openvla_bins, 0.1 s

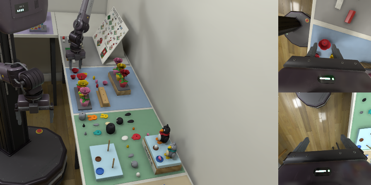R -423 114 1090, -16 79 59, 95 -3 30, 110. L -406 -159 1691, -17 79 59, 87 -16 46, 50. Base. Camera 975, 16 -79 -59

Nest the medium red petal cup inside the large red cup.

128 128 128 128 128 128 255 128 131 130 128 128 128 115 128 128 128
